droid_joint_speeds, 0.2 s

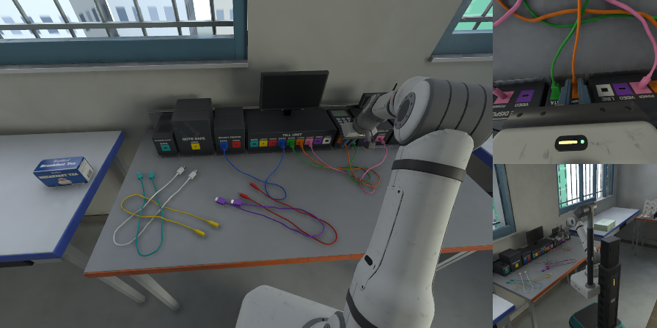R joints 4 39 84 14 39 -35, 743 -13 51, 33 13 -93, -37 93 0, 11. Torso joints 391. Base. Head 17 46. Camera 1 174 603, 66 21 -72, 30 -95 0

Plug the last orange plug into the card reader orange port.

[-0.02, 0.05, -0.09, -0.02, 0.04, 0.04, 1.00, 0.000, 0.000, 0.000, 0.00, 0.00, 0.00]
